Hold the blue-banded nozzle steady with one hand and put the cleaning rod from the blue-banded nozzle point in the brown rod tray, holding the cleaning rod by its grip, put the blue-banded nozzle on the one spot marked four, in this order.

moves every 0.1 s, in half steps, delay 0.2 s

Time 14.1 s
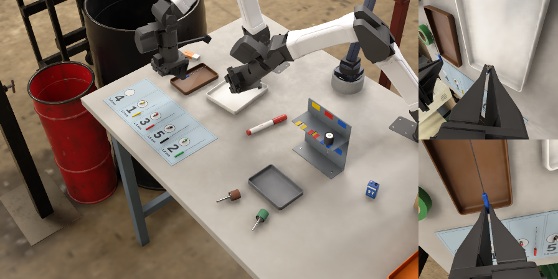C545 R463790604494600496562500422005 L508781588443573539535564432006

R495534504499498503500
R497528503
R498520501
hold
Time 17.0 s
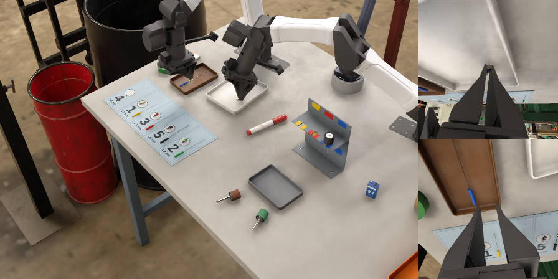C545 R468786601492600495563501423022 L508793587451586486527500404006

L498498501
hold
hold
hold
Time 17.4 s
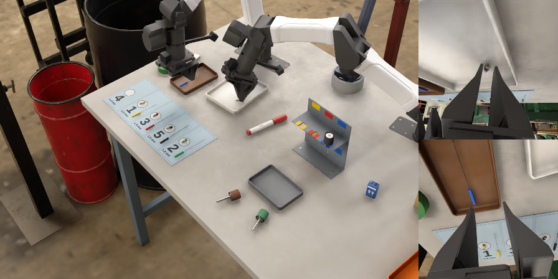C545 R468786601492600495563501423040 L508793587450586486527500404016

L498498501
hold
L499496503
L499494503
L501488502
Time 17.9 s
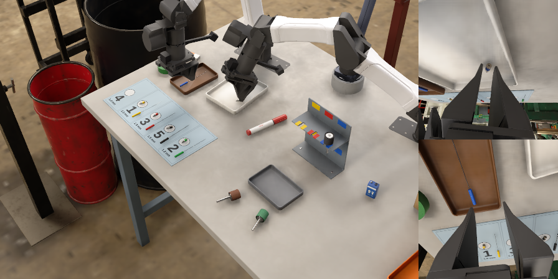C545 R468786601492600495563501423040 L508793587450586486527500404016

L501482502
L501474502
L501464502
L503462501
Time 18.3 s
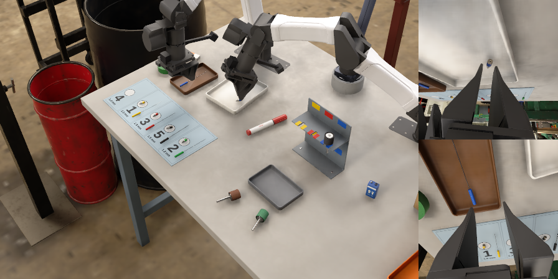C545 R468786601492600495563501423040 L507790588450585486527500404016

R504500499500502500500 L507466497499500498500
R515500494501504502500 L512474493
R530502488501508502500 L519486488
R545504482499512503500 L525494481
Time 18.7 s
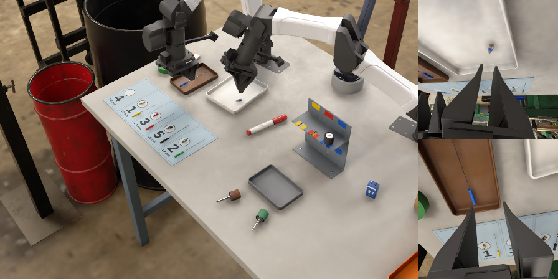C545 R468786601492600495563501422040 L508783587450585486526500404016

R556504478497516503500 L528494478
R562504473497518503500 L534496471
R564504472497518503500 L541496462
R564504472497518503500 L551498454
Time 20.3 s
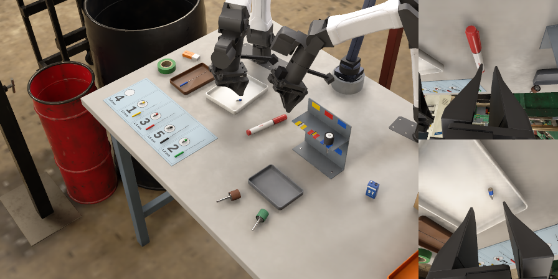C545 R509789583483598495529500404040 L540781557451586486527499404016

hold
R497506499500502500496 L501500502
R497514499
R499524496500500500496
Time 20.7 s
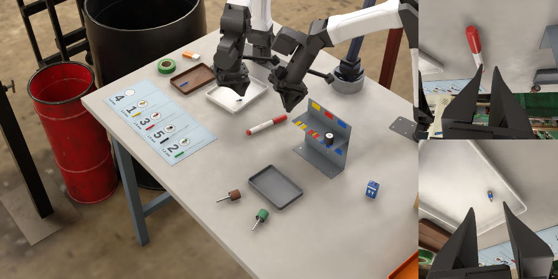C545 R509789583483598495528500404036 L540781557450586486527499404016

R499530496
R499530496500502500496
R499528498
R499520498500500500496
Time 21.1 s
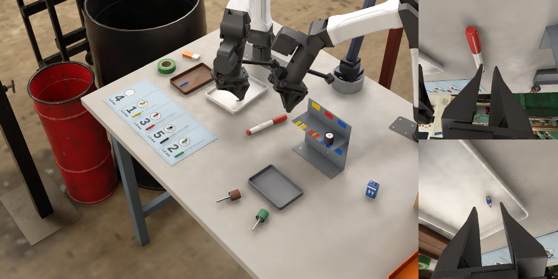C545 R509794583483599495528500404028 L540781557451586486527499404016

R502514499
R500508500500500500495
hold
hold
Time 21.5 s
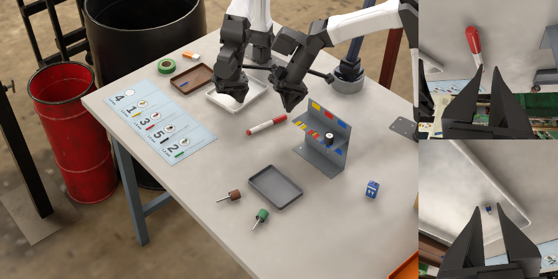C545 R509797582484599495528500404019 L540781557451586486527499404016

R500502500500500500496
hold
R500500500500500500496
hold
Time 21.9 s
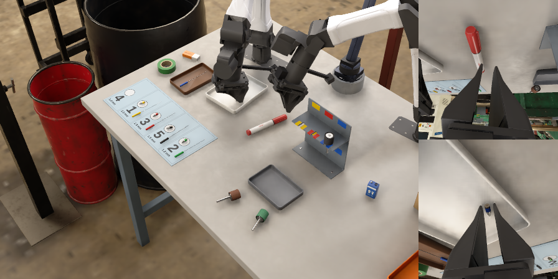C545 R509797582484599495528500404015 L540781557451586486527499404016

R501502502501500502497
hold
R499502503502500499497
hold
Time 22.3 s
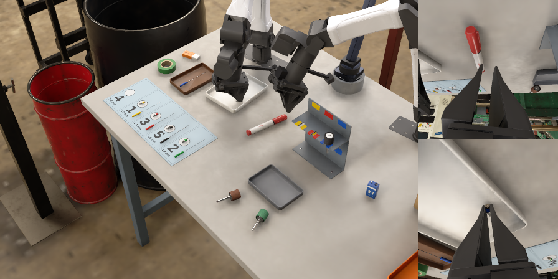C545 R509797582483598495528500404007 L540781557451586486527499404016

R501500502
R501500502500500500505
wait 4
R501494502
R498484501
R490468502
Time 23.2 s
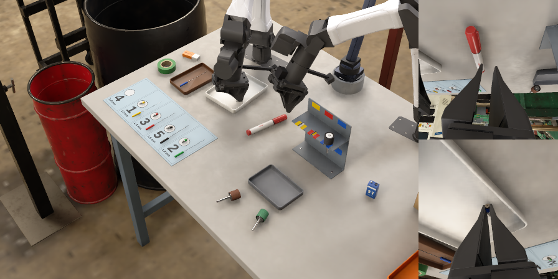C545 R509797582483598495528500404006 L540781557451586486527499404016

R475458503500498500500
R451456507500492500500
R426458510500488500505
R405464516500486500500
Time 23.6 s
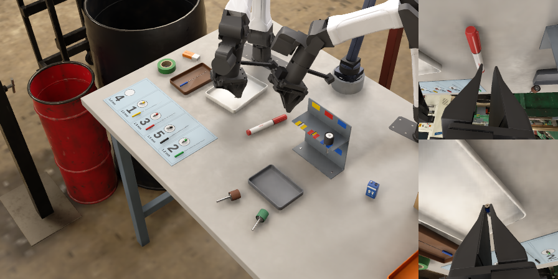C545 R506791583483598495529500404006 L540781557451586486527499404016

R391472524500486500500
R382480528502484499500
R378490529502484499500
R377500527499484498500
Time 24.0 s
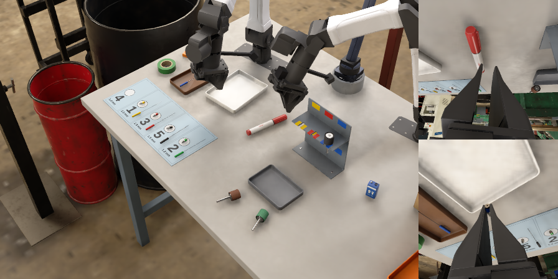C545 R488785586483598493537500407006 L540781557451586486527499404016

R380508528499484498500
R382512528500484500500
R382514528502486499500
R379512525502486499500
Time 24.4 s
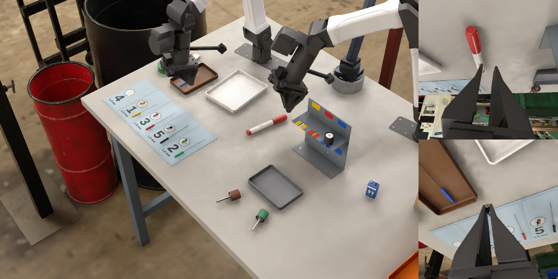C545 R465785591484598492547500411006 L540781557451586486527499404016

R377510521499486498500
R379508520499486498500
R383508521499486498500
R400508520502486499500
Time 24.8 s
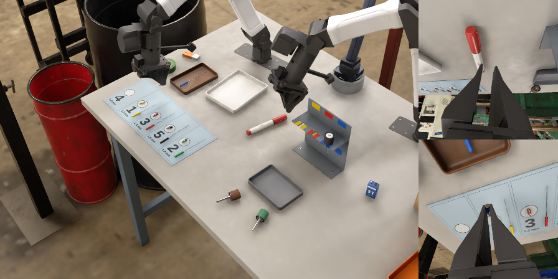C545 R442787595485598490554500416006 L540781557451586486527499404016

R419508517502488499500
R445508513
R466506507499496498500
R483502505
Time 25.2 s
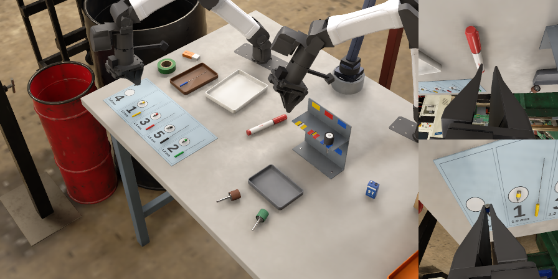C545 R423788599485598490561501421006 L540781557451586486527499404016

hold
hold
hold
R498506501
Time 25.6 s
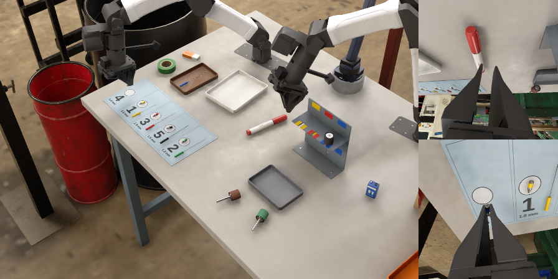C545 R421789599486598489562500421006 L540781557451586486527499404016

R494512502
R493522505
R491530506
R493532505
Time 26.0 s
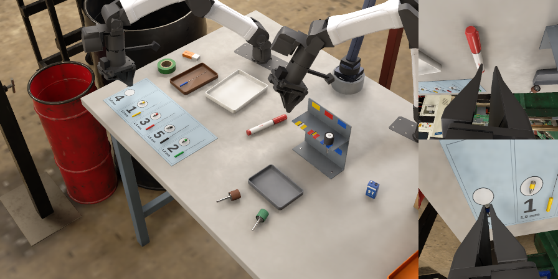C545 R420790600486598490562500421006 L540781557451586486527499404016

R494530502
R498524501
R500518500
R500510500
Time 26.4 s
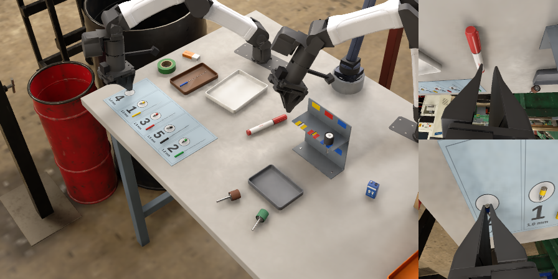C545 R419796601486598490562500421006 L540781557451586486527499404016

hold
R497502499
hold
hold
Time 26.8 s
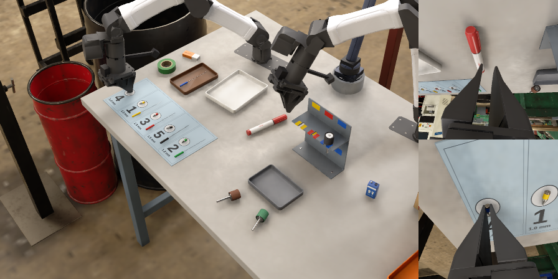C545 R419797601486599490562500421006 L540781557451586486527499404016

hold
R500502500500498500516
hold
R500500500
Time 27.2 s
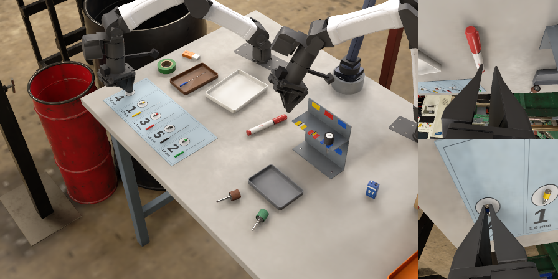C545 R419797600486598490562500421017 L540781557451586486527499404016

hold
R500500500
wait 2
R500498500
R500492500
R502480499
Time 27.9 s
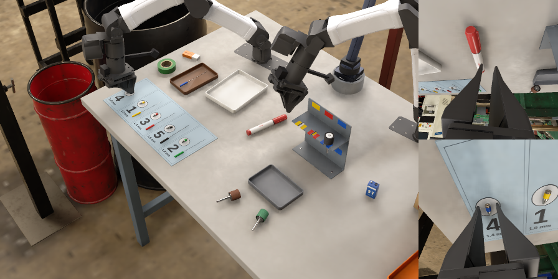C545 R419797601486598490562500421022 L540781557451586486527499404016

R504470500
R515456505
R525444509
R536438514
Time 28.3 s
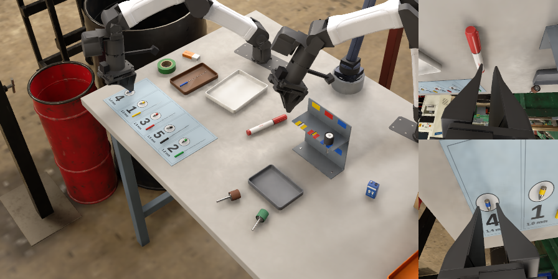C545 R420790601486599490562500422022 L540781557451586486527499404016

R542438513
R537448511
R527462509
hold
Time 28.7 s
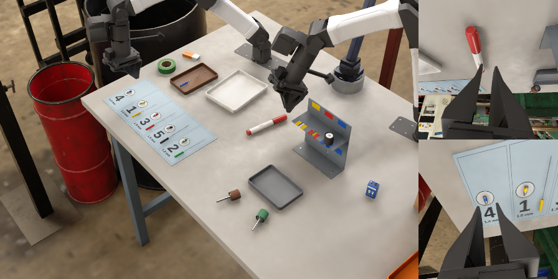C545 R427780603486599490562500422022 L540781557451586486527499404016

R507492501
hold
hold
R500498500
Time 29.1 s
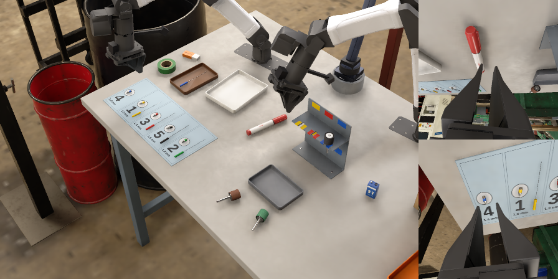C545 R428778603486599490562500422022 L540781557451586486527499404016

hold
hold
hold
hold
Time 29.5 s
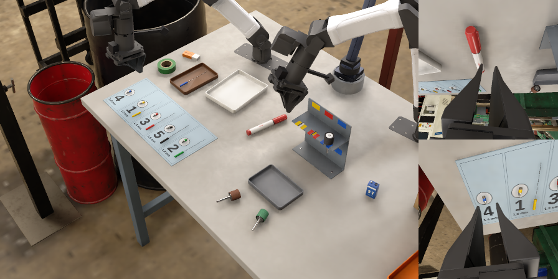C545 R428778604486599490562500422022 L540781557451586486527499404016

hold
hold
hold
hold
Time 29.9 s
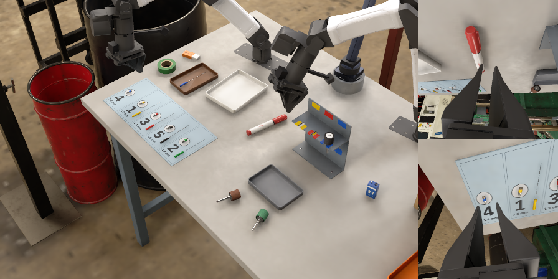C545 R428778604486599490562500422022 L540781557451586486527499404016

done
